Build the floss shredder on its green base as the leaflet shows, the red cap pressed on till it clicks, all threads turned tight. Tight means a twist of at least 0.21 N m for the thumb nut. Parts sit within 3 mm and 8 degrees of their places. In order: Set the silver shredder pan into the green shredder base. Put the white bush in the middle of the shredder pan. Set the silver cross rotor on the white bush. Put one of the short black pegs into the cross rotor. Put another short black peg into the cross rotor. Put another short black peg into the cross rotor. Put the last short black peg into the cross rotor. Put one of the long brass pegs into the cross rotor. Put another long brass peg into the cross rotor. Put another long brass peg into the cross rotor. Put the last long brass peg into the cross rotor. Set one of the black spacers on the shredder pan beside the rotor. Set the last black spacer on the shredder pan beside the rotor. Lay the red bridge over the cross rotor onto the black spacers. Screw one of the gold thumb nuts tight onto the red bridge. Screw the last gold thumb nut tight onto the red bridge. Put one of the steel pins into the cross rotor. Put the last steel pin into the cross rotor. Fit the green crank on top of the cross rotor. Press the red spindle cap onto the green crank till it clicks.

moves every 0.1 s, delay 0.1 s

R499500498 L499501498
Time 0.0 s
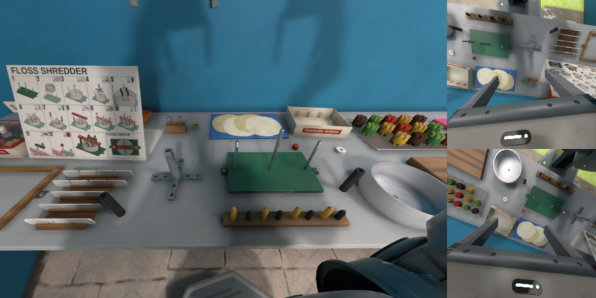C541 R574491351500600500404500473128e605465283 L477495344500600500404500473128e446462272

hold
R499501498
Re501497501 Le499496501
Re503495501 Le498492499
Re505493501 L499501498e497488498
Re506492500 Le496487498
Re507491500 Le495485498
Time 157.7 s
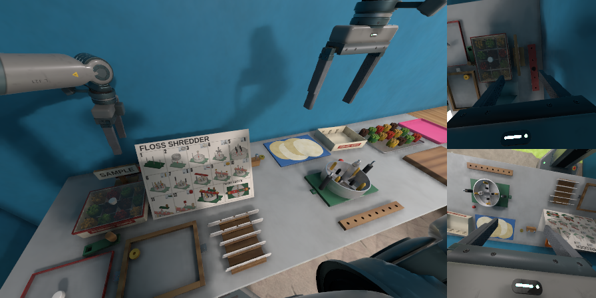C541 R574546350500600500404500473128e628484284 L400594363485599494469501595095e372517291

L529522519500501504500
L519515512
L511509506
L504505502
L501502500500500500500
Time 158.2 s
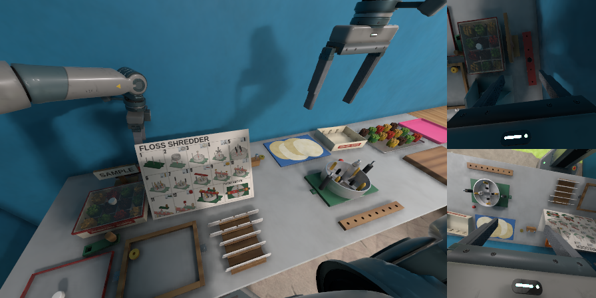C541 R574546350500600500404500473128e628484284 L411604371479598493470500595095e384522302

hold
hold
hold
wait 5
L498501498
hold
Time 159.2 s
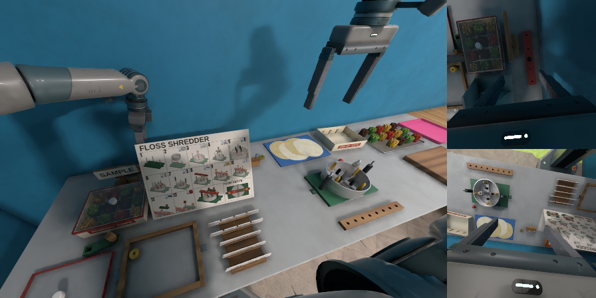C541 R574546350500600500404500473128e628484284 L412604372479598493470500595095e385522303

hold
L500500499
Le504497501
hold
hold
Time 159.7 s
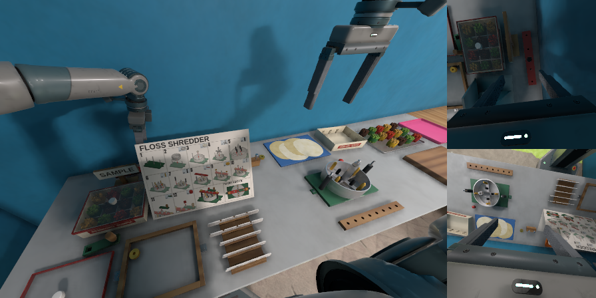C541 R574546350500600500404500473128e628484284 L412604372479598493470500595095e385522303

L498506502
L495513506
L493523510500501500500
L491530511
L491537507
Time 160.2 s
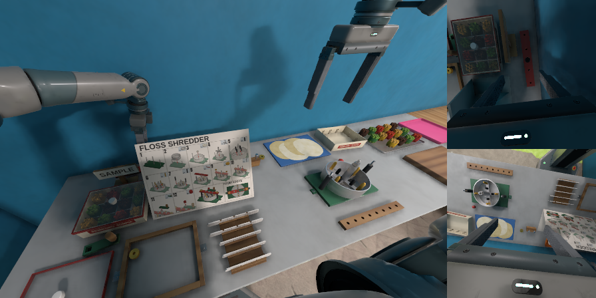C541 R574546350500600500404500473128e628484284 L410609375479598493470500595095e386524304

L491539502
L491540498
L491540496
L491540496
L491541496
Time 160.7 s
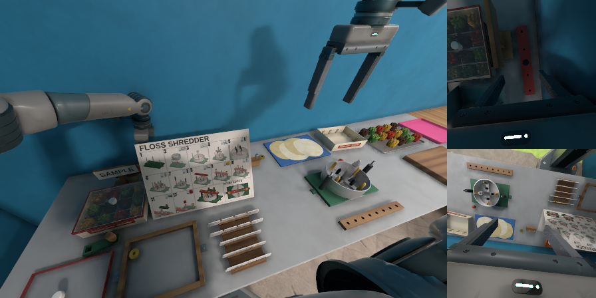C541 R574546350500600500404500473128e628484284 L406626376479598493471500596095e385534307

L491540496
L491538496
L493532497
L494524497
L496516498
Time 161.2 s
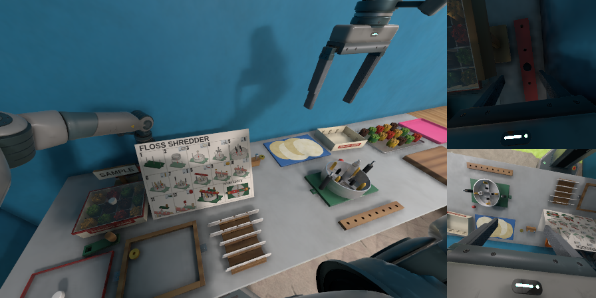C541 R574546350500600500404500473128e628484284 L403643374479598493471500596095e384545307

L497510498
hold
hold
L500501499
L500501499500501500460
L500501499500501500460
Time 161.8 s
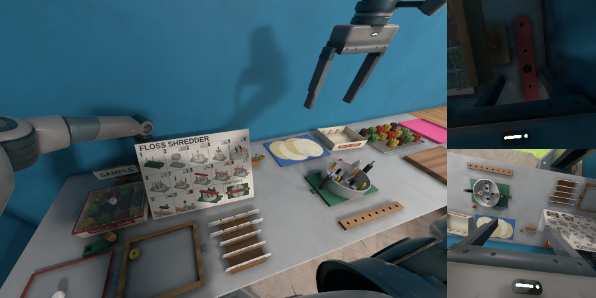C541 R574546350500600500404500473128e628484284 L402646374479598493470500596095e383547307

L500500499500500500460
L500500498500500500460
L500500498500500500460
L499501499500500500490
L499501499501500500490
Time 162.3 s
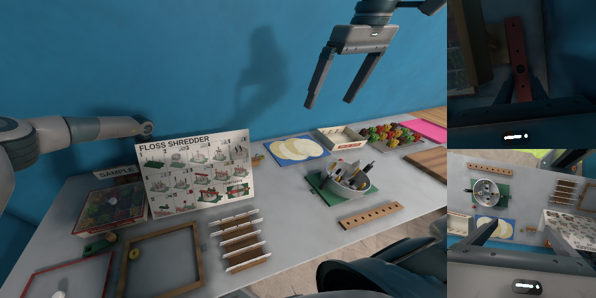C541 R574546350500600500404500473128e628484284 L402647374479598493471500596039e383547307

L499500499501500500490
hold
hold
L500501499
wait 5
L501501499
hold
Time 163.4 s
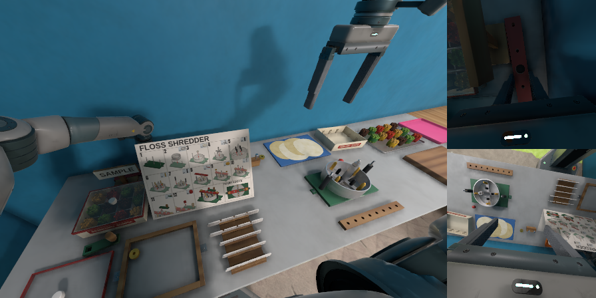C541 R574546350500600500404500473128e628484284 L402646374479598494471500596039e383547307

hold
hold
L499495499
L499486499
L499471499
L500459499
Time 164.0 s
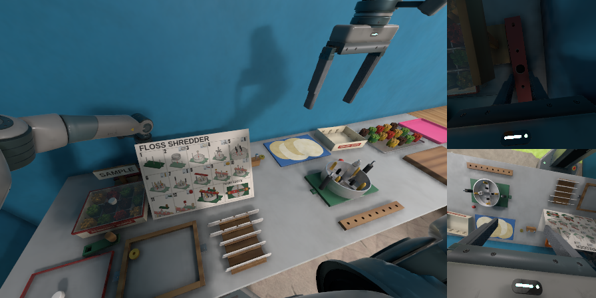C541 R574546350500600500404500473128e628484284 L402644374479598494471499596039e383546307

L500447499e500468496
L500442498e502464496
L500439497e502464495
L501439495499501500500
L502439492499502500500
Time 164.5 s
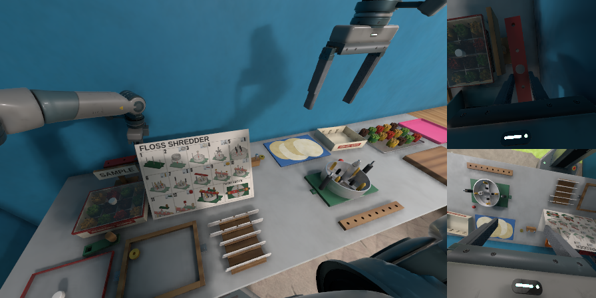C541 R574546350500600500404500473128e628484284 L402620374479598494471499596039e381532304

L503440488500504500500
L504441483500506500500
L505442479500507500500
L506442477499507500500
L506444478499507500500
